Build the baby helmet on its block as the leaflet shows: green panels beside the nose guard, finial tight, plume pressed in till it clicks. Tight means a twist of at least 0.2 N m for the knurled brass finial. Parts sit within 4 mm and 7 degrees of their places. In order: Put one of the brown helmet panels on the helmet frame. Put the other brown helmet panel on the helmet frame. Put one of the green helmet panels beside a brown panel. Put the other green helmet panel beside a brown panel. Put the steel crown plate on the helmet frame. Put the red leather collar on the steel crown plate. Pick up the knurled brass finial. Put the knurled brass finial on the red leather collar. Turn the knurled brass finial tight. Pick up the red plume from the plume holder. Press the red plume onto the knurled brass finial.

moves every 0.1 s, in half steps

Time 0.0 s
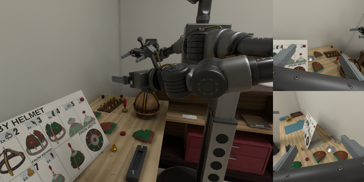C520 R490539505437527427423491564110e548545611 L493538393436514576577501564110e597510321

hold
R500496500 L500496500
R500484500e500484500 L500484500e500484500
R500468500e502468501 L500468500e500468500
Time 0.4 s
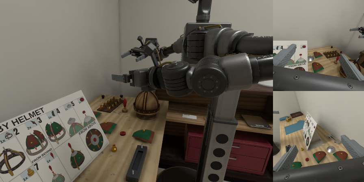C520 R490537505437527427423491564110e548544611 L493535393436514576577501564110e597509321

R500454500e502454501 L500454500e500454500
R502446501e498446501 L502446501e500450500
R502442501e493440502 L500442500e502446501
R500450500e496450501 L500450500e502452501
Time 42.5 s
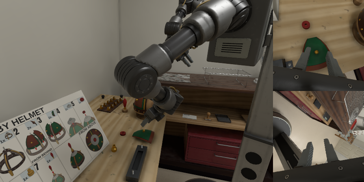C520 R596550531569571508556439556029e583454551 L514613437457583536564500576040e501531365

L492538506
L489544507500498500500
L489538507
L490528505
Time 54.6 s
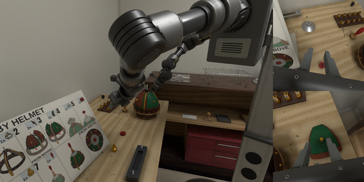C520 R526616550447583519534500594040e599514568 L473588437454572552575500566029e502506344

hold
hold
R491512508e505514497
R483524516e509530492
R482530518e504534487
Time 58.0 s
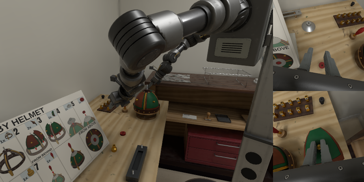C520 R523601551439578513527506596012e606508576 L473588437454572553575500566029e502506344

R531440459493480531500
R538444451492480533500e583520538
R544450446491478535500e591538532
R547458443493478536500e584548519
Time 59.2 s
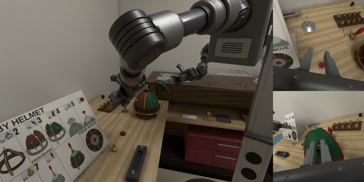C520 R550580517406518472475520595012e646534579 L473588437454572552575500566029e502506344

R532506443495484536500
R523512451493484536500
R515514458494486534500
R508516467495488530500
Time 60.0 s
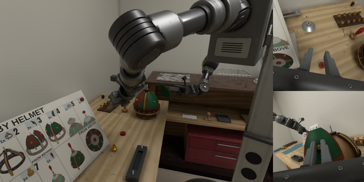C520 R554586503413478455452511587012e644553562 L473588437454572552575500566029e502506344

R480522498
R485514500499500502500
hold
hold
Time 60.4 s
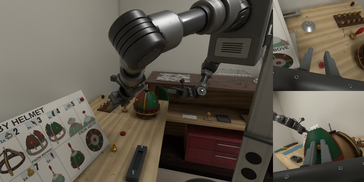C520 R551589503414475455451510587012e642557558 L473588437454572552575500566029e502506344

hold
R483500514
R463502524
R449504530
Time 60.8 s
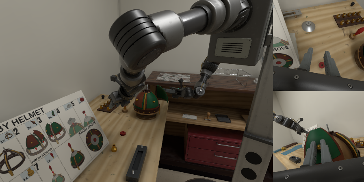C520 R547589505414475455451510587012e640556558 L473588437454572552575500566029e502506344

R446510527
R453516525
R463522518502502501500
R478524510
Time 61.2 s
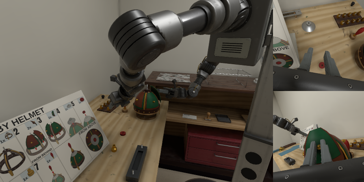C520 R538592510414475455451509587012e635558553 L473588437454572552575500566029e502506344

R487520502
R494518500
R496516499
R500514500
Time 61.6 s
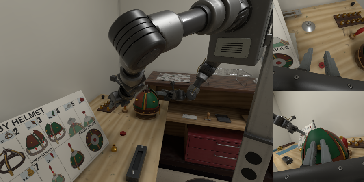C520 R536596510414475455452509587012e633561548 L473588437454572552575500566029e502506344

R500512500
R502514501
R500512500
R500506500
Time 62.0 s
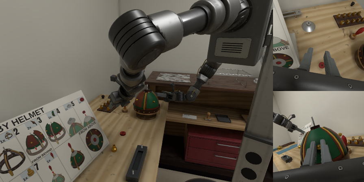C520 R536599510414475455452509587012e633563545 L473588437454572552575500566029e502506344

hold
R500502500500500500500
hold
hold
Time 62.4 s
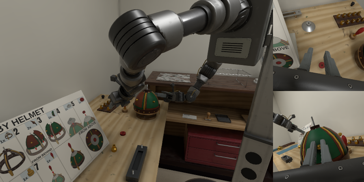C520 R536599510414475455452509587012e633563544 L473588437454572552575500566029e502506344

R500500500500500500517
hold
hold
hold
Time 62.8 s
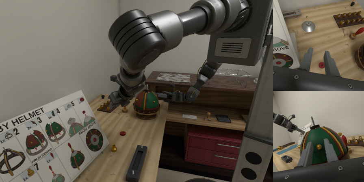C520 R536599510414475455452509587029e633564544 L473588437454572552575500566029e502506344

R500500500
hold
R505500504
R516502509
R529504515
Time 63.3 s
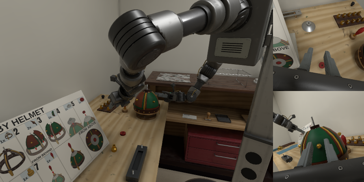C520 R538599512414475455452509587029e634563545 L473588437454572552575500566029e502506344

R537506517
R533506516
hold
hold
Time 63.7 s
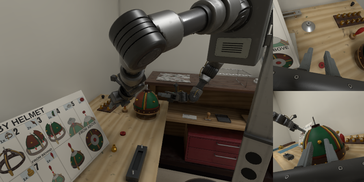C520 R543600514414475455452509587029e638563547 L473588437454572552575500566029e502506344

R498498499
hold
R501498502 L499500502500498500526
R506496506501504496500 L497500503500492500500
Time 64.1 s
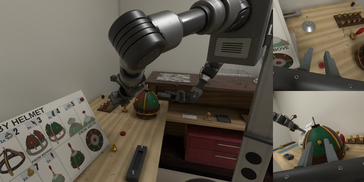C520 R543600514414475455452509587029e638563547 L473589437454572552575500567034e502506344

R514492510502508488500 L491502508500486500500
R516492515503512482500e518460566 L481506515499478498500
R517492520503514478500 L472510525497472495500
R516494524504516474500 L456514535497468495500
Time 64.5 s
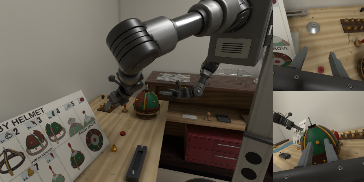C520 R545598517409485462460513591029e642557558 L469590440448573545565499576055e499510349

R517494526505518470500 L445518542499464498500
R517494526506520468500 L437524550499462498500
R517492526506520468500 L434528553497460495500
R517492528506520468500 L429534554497462495500
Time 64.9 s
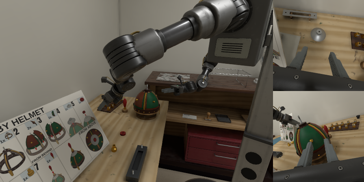C520 R549597523403510477478516596029e647547569 L455596450440575527540498592055e493518366

R516494530506520468500 L427540553497462497500e482540614
R515494532504522468500 L429546549497462497500
R513492531503522470500 L432546544497464495500
R515490534505522470500e503468524 L440548532497470495500
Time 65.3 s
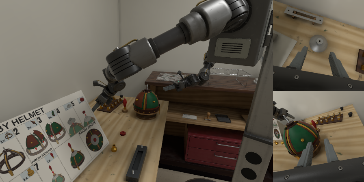C520 R552595529406532492497516599029e651541575 L440605460438578510515499599055e491526388

R517492534505522470500 L446550525499472498500
R516492536505522470500 L455548516498478499500
R516490538505524470500 L463544512498482499500
R516488543505524470500 L471536506500488500500
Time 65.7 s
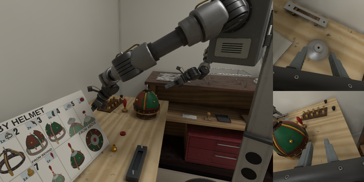C520 R556593537415551508516511598029e651535580 L432614463438578500500500600055e494531405

R516488543504524472500 L478530504500494500500
R516488545504524474500 L488518498
R516486543501524475500
R514486542502524480500
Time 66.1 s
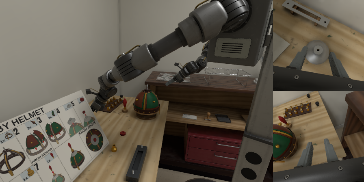C520 R559591546428565523534505594029e649527584 L429618464438579499499500600055e495533410

R511486539501522484500
R510492530500518485500
R508492528500516487500e476470509
R507496519500512492500
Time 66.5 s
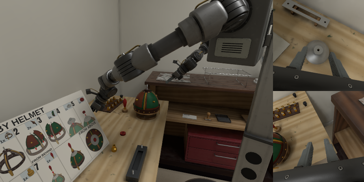C520 R561588553437571532546501589029e645520587 L429618464438578499499500600055e495532410

R505498512499508496500
R503502503499504498500 L500500500
R502500501501502498500
R502502501
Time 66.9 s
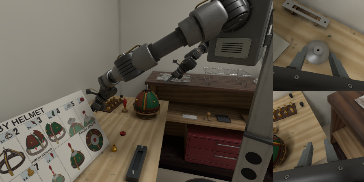C520 R561588554439572534549500587029e644520587 L429618464438578499499500600055e495532410

hold
hold
L491514501
L483528501
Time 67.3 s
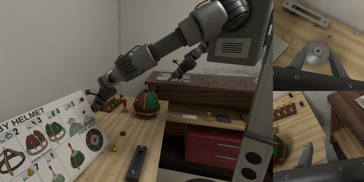C520 R561588554439572534549500587029e644520586 L428619464438579499499500600055e495533411

L480532502501500498500
L481528500
L485522500
L492516500
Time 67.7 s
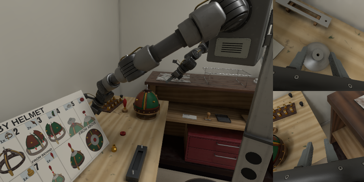C520 R561589554439572534549500587029e644520586 L425625464439579499499500600055e498535418

L496508501
hold
hold
L501500498500500500460
hold
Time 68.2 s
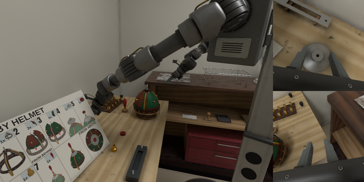C520 R561588554439572534549500587029e644520586 L424626464439579499499500600055e499535420

hold
hold
hold
hold
L500498500
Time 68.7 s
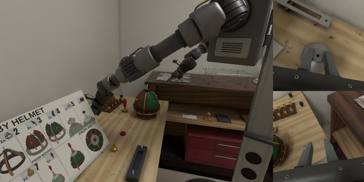C520 R561588554439572534549500587029e644520586 L424626464439579499499500600027e499535420

L500490500
L500478500
L500464500
L500454500
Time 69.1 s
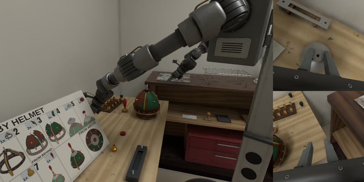C520 R561588554439572534549500587029e644520586 L424622464439579499499500600027e497533417

L498452499
L500456500
L500470500
hold
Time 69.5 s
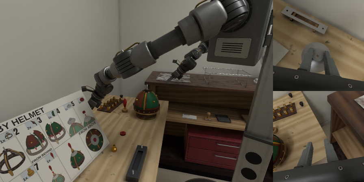C520 R561588554439572534549500587029e644520586 L424614464439579499499500600027e494530412

hold
hold
L501484504500506500500
L500466508500512500500
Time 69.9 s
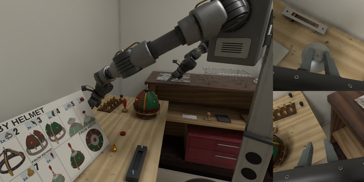C520 R561588554439572534549500587029e644520586 L424613464439579499499500600027e493529411

L501452511500520500500
L509448511500526500500
L521442513500532500500
L534440512500536500500
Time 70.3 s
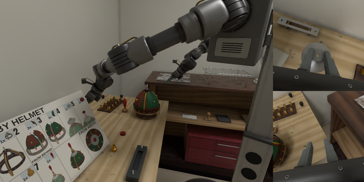C520 R561588554439572534549500587029e644520586 L426602467439579511518500598027e489523402

L544438513500538500500
L552436516500540500500
L558440516501540498500
L564442515501540498500
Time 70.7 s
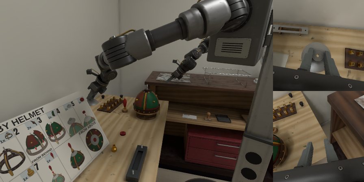C520 R561588554439572534549500587029e644520586 L435591469443579525540500592027e487516390

L569444515500540500500
L573448516500540500500
L577450515500540500500
L579452516501540498500
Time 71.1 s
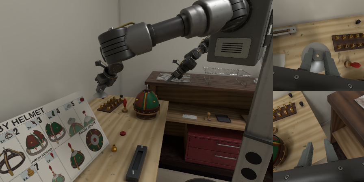C520 R561588554439572534549500587029e644520586 L451578473454579541567500574027e486511382

L581456514501538498500
L583458515501540498500
L585460516500540500500
L585464516500540500500
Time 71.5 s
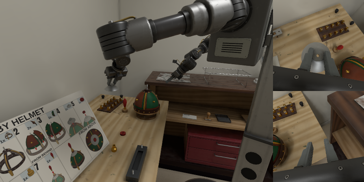C520 R561588554439572534549500587029e644520586 L468570475467579552585500553027e486507377

L587468516500540500500
L589472517501540498500e497484503
L589476517501540498500e496484507
L587480516500540500500
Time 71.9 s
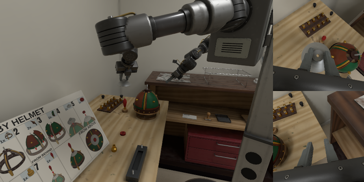C520 R561588554439572534549500587029e644520586 L486564478483579559596500528027e485504377

L584484519500538500500
L580490518500538500500
L574498516501538498500
L566504516501534498500
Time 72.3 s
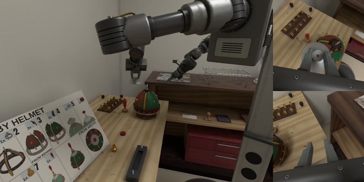C520 R561588554439572534549500587029e644520586 L502562482499579562600500501027e485504380

L558508516500530500500
L548512515500528500500
L540516514500526500500
L530518511500520500500
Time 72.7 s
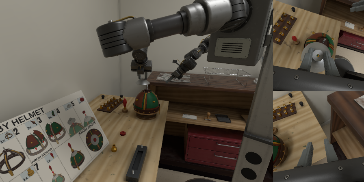C520 R561588554439572534549500587029e644520586 L512564485512579561598500481027e484507385

L524520511500512500500
L520522510500506500500
L512514508
hold
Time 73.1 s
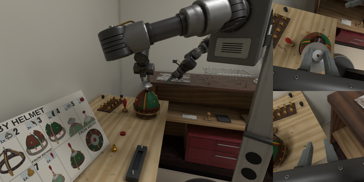C520 R561588554439572534549500587029e644520586 L516568487515579560597500475027e485510388

hold
L500500500
hold
L503496509
L508488528
R500500500 L511490545
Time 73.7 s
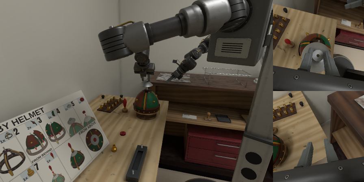C520 R561588554439572534549500587029e644520586 L517567490515579560597500475027e485510391

L514502557
L513518552
L511526539
L508528523
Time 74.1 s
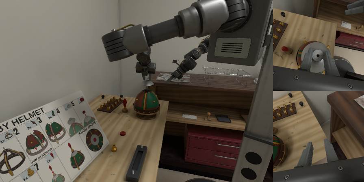C520 R561589554439572534549500587029e644520586 L519570500515579560597500475027e485513402

L503524509
L501518502
L500512500
L500508500
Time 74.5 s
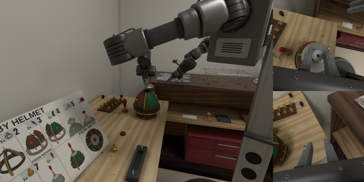C520 R561588554439572534549500587029e644520586 L520574501515579560597500475027e486516403

L500506500
L500506500
L501504498
L501506498
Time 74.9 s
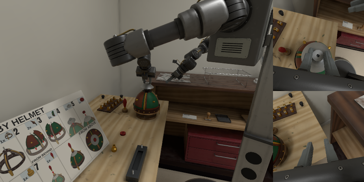C520 R561588554439572534549500587029e644520586 L520575502515579560597500475027e487517403

L500508500
L500512500
L500516500
L501520498
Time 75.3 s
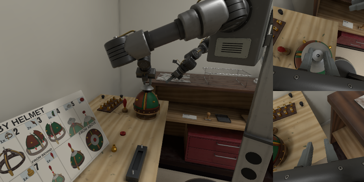C520 R561588554439572534549500587029e644520586 L520578501515579560597500475027e487518402

L500522500
L500520500e502506501
L500518500
L500512500
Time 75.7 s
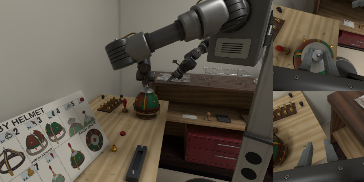C520 R561589554439572534549500587029e644520586 L520582502515579560597500475027e488520402

L502510499
L501506498
L500502500
hold
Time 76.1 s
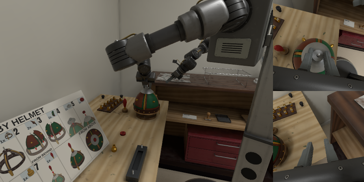C520 R561588554439572534549500587029e644520586 L520583501515579560597500475027e488521402

hold
L500502500500500500517
hold
hold
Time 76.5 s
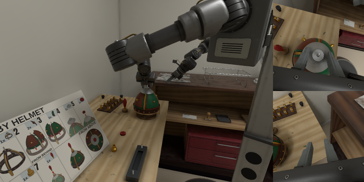C520 R561588554439572534549500587029e644520586 L520584501515579560597500475044e488521402

hold
L499494496
L499484489
L495474482
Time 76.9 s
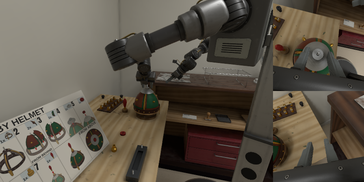C520 R561588554439572534549500587029e644520586 L520582500515579560597500475044e488520401

L493468475
L494466473
L494464473
L494472479
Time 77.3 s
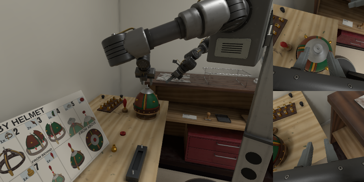C520 R561588554439572534549500587029e644520586 L518575495515579560597500475044e486515396

L497486491
L501496498
hold
L500500500
L498498501500498500512
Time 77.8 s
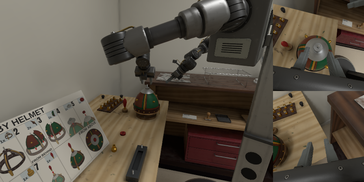C520 R561588554439572534549500587029e644520586 L518574494515579560597500475044e486514395

L485486502500494500500
L470472503500490500500
L456466501500482500500
L450472493500474500500
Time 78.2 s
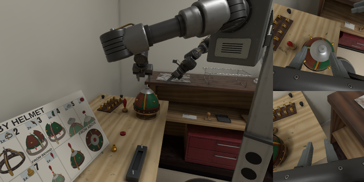C520 R561588554439572534549500587029e644520586 L513569494511579561598500482056e485511394

L443484481500466500500
L442496470500462500500
L446512458500460500500
L450526451500460500500
